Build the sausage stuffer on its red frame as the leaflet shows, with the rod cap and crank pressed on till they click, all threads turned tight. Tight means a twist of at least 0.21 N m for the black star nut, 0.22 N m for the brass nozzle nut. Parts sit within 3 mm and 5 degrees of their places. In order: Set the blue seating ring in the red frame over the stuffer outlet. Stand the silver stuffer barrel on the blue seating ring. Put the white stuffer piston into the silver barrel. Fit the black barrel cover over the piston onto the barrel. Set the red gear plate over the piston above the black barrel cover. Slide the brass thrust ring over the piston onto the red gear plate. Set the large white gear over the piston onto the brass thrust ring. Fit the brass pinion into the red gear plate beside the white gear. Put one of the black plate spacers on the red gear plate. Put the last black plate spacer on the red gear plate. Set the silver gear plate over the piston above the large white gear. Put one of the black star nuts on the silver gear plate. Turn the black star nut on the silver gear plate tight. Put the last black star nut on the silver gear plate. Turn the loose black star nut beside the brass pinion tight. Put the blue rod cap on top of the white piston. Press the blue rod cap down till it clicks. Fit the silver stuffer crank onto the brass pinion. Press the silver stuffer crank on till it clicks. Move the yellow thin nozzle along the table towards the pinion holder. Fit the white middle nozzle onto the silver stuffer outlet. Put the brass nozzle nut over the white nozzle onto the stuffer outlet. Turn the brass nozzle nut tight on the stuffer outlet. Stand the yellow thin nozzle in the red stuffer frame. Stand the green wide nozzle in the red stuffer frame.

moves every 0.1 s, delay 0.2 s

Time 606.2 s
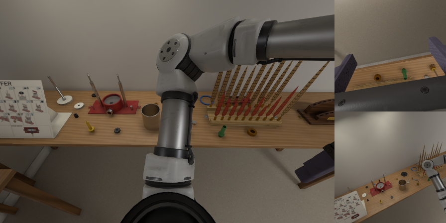C545 R574562271499600499400499501110e508535326

hold
R500498500
R500495500
R500494500
R500495500
R500497500
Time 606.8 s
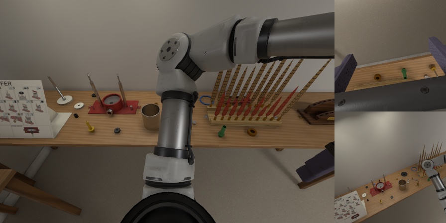C545 R574560271499600499400500501110e508534326

R500498500
hold
hold
hold
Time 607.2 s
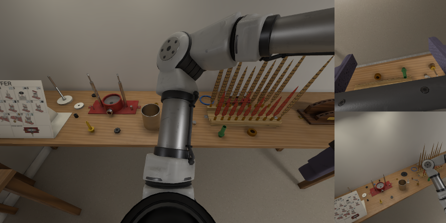C545 R574559271499600499400499501110e508534326

B503502500
B512507500
B525514500
B537521500
B546527501
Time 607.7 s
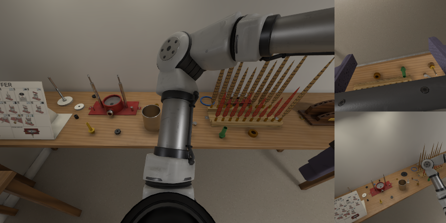C545 R574559272499600500400499501110e508534326

B552531501
B555532501
B554532500
B550529500
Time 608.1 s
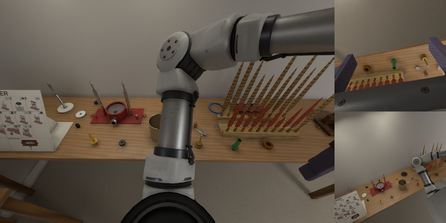C545 R574559271499600500400499501110e510534323

B543525500
B534519501
B522513500
B510506500
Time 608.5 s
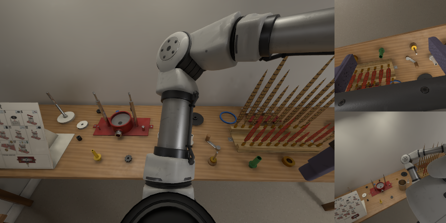C545 R574559271500600499400500501110e509534325

hold
hold
hold
hold
